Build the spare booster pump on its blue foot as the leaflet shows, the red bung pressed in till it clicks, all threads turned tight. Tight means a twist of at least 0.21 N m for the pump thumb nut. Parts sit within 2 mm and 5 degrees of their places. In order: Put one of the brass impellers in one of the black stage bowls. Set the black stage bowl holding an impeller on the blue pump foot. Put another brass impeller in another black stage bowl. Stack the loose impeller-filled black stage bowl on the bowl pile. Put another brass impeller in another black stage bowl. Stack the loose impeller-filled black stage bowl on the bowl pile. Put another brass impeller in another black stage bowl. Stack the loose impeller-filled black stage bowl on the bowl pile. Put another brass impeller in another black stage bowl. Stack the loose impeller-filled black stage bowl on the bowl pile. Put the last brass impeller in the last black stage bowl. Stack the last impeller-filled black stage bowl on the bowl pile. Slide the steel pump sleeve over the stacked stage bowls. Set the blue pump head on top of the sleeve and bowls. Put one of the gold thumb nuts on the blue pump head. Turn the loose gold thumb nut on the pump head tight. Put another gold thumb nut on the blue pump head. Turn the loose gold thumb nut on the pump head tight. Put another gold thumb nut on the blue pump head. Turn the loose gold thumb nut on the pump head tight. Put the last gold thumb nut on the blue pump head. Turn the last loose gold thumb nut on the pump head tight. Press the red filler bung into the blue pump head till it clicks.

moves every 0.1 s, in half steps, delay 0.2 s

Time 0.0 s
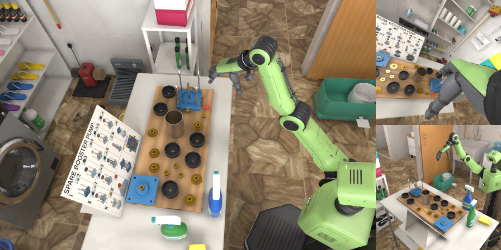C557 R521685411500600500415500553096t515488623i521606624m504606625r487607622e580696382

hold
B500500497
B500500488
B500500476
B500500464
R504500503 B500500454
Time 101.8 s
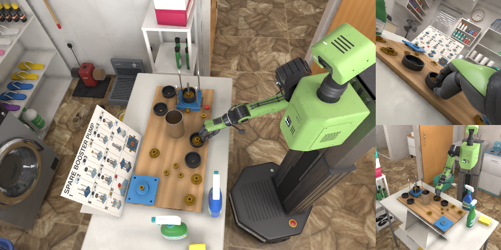C557 R502787415456589487412455488002t515539623i523556625m507555624r490541561e612760453

R498472496498500501500t501509497r500501497
R501458484499502503500
R503450467
R500448455500504500500r500501499
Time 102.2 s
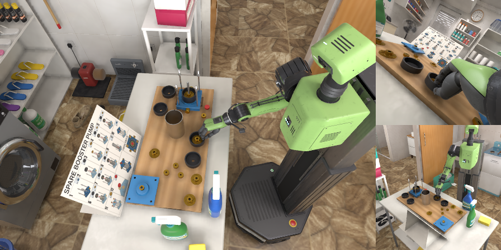C557 R501783414456589486412454488001t515539623i523555625m506555625r490541557e611760454

R492452453
R474448462500502500500
R453436474
R441426485500502500500
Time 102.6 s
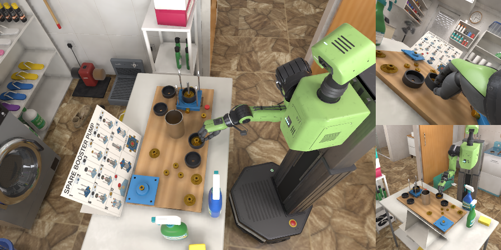C557 R499771405456589488412454490001t515539623i523555625m506555625r490542556e607767433

R436422494
R438418502500504500500
R443416511498508501500
R449414519498510501500
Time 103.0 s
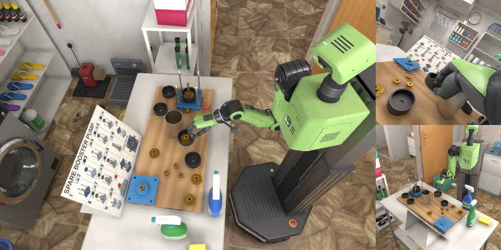C557 R488757403456589488411455491001t515539623i523555625m506555625r490542556e589771428

R456414524501512502500
R466422526501512502500
R476432523500510500500
R485448519500508500500
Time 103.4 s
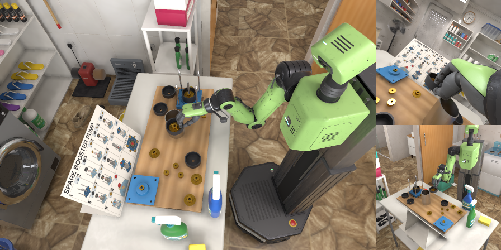C557 R477738407454589491411454498001t515539623i523555625m506555625r490542556e562768429

R490462516500506500500
R496480511501504502500
R498492505t500509497m500496498r500501500
hold
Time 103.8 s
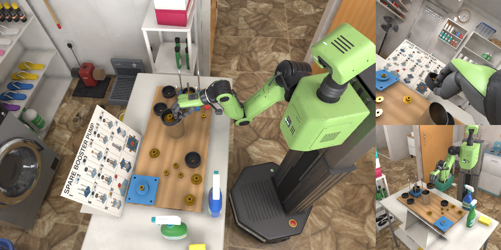C557 R474728411454589494411454504001t515539623i523555625m506555625r490542556e548762431

R500498500500500500500
hold
hold
B500500494
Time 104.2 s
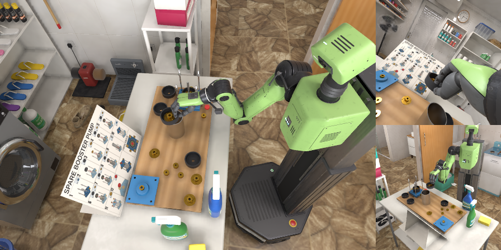C557 R474728411454589494411454504001t515539623i523555625m507555625r490543556e547761432

R502500499 B500500481
B500500465
B500500451
R502498504 B500500440
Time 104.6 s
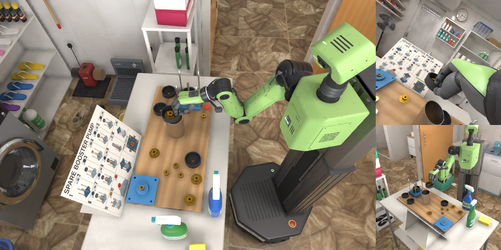C557 R475728416454589496411454507001t515539623i523555625m507555625r490543556e548761433

B500500432
B500500428
R502500499500500500500 B500500428
B500500432
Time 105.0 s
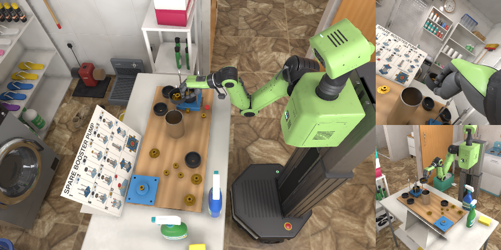C557 R485728443454589506415454525001t515539623i523555625m507555625r490543556e560761446

R500498500 B500500440
B500500451
B500500465
R499500498 B500500480
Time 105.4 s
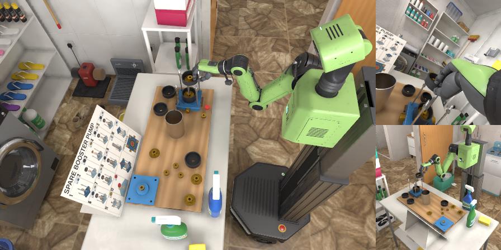C557 R497728463456589513420454539001t515539623i523555625m507555625r490543556e570761452

hold
hold
R499498498
hold
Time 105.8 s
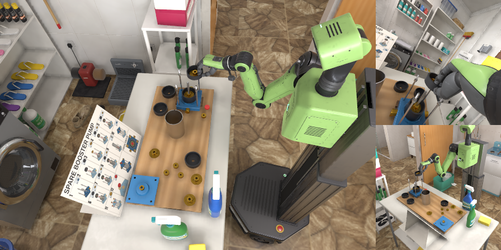C557 R501728469456589516422454543001t515539623i523555625m507555625r490543556e575761455

hold
hold
R491510505
R482522509
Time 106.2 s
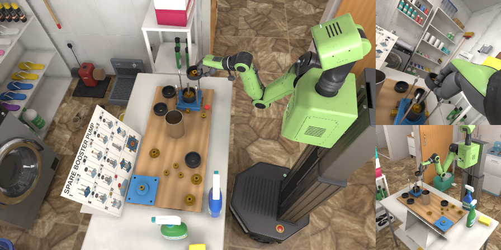C557 R501728469456589515422454543001t515539623i523555625m507555625r490543556e575761455

R471538514
R464550518500498500500
R468552516
R475544513
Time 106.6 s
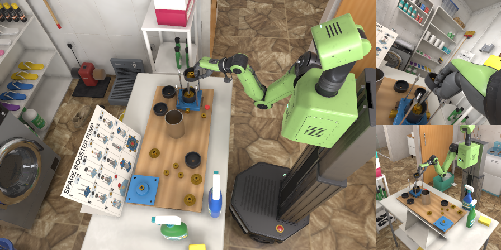C557 R496734471457589515422455543001t515539623i523555625m507555625r490543556e577762454

R487528509
R494514505
hold
hold
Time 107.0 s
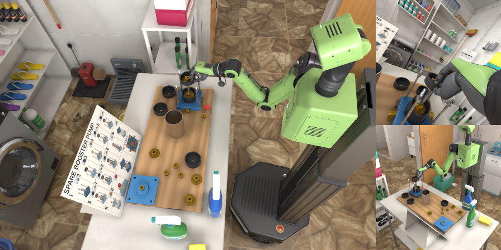C557 R491743474457589515422455543001t515539623i523555625m507555625r490543556e582764453

R500500500
hold
hold
hold
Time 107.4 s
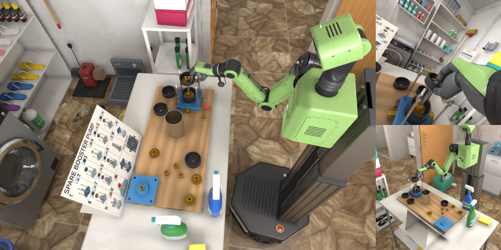C557 R491743474457589515422455543001t515539623i523555625m507555625r490543556e582764453

hold
hold
R502498499
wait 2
R500498500
hold
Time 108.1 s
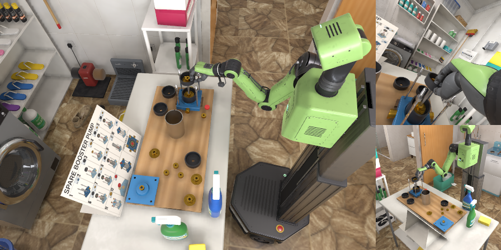C557 R491743474457589515422455543001t515539623i523555625m507555625r490543556e583764453

R500500500501500502500
R500506500502498504500
R502514499504498507500
R503516501502498508500
R503516501
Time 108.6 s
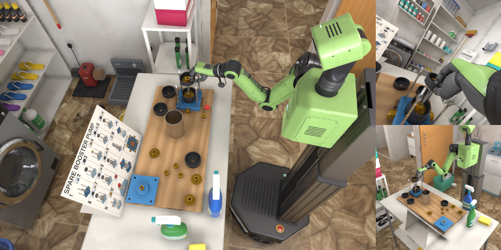C557 R491744474455588516422453542001t515539623i523555625m507555625r490543556e584765453

R500516500
R499516498
R500512500
R500508500
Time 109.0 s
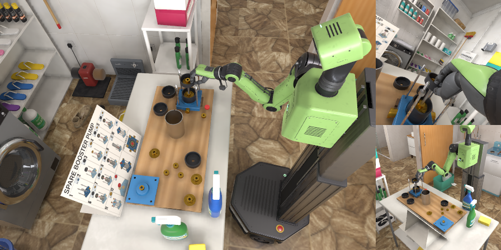C557 R491748474452587515423451541001t515539623i523555625m507555625r490543556e589766453

R500506500
hold
hold
hold
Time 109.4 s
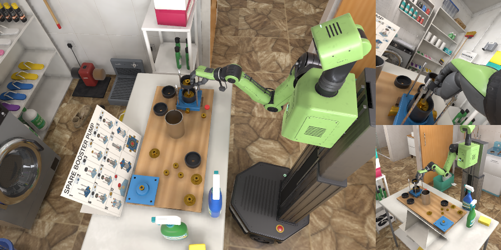C557 R491750474452587515423451541001t515539623i523555625m507555625r490543556e590766452

R502514499500498500500
R502532499
R503544501
R501550502501498502500
R501552502503496501500
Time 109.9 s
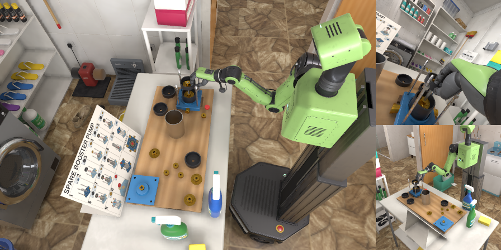C557 R491754474452587515423451540001t515539623i523555625m507555625r490543556e594767451

R501548502
R502536499500498500500
R502524499
R500516500
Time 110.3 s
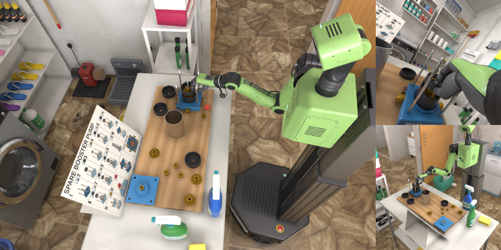C557 R491764474452587515422450538001t515539623i523555625m507555625r490543556e599768450

R500508500
hold
hold
hold
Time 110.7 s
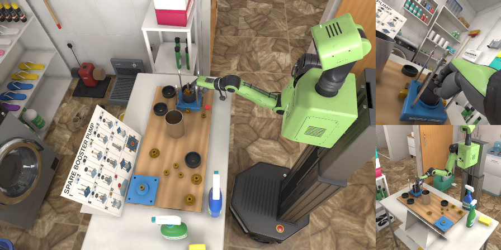C557 R492768474452587514422450538001t515539623i523555625m507555625r490543556e601768449

R500500500t501504499i500497499m500498499
Rt500501500i500499500m500499500
Rt500498500i500502500m500502500
Rt500497500i500503500m500503500
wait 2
Rt500499500i500501500m500502500r500499502
Rt500498500i500501500r500499505
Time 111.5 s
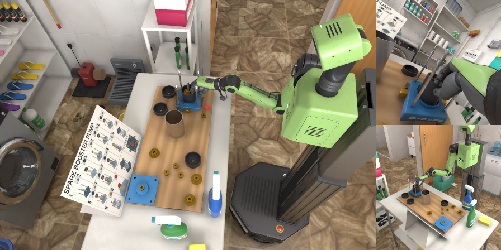C557 R492768474452587514422450538007t515536623i523558625m507558625r490543556e601768449

Ri500502500m500502500r500499505
Rt500498500r500499505
Rt501498501r500499505
Rr500498504
Rr500499503
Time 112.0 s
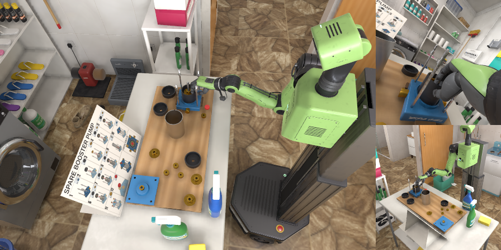C557 R492768474452587514422450538011t514534624i523560625m507560625r490542561e601768449

R500488500
R502468499
R509446495500502500500
R520426490500504500500
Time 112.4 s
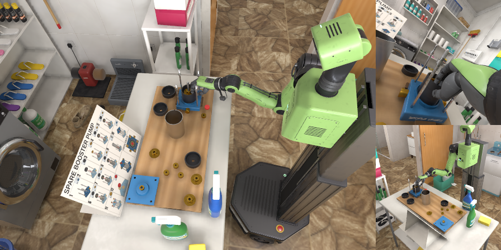C557 R492766474452587514422450538013t515532624i523560625m507561625r490540566e600768450

R525422487
R521434487500502500500
R513454491499502498500
R507474496
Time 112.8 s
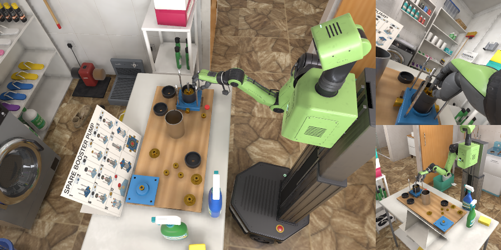C557 R495753473452586515423450539013t515533624i523561625m507561625r490540566e597767452

R504490498
R500496500500500500500
hold
hold
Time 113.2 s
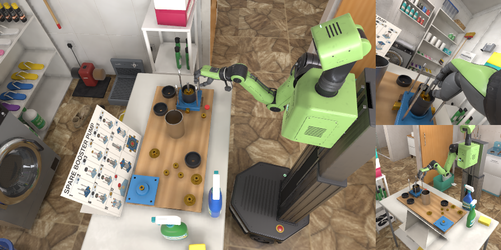C557 R497747472453587516423451540013t515533624i523561625m507561625r490540566e593767453

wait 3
Rt499496501i500507502m499497498
Rt499482503i498522504m498486486
Rt499467501i495535501m499482468
Rt501462498i496536497m500488459
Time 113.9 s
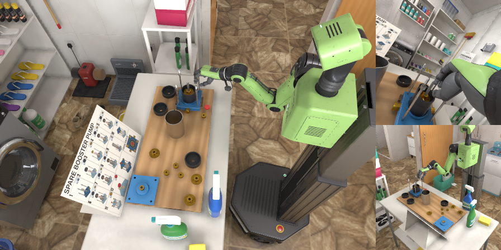C557 R497746472453587516423451540014t515532625i523562625m507560625r490540566e593767453

Rt501471496i494524495m501497466
Rm501501481
hold
hold
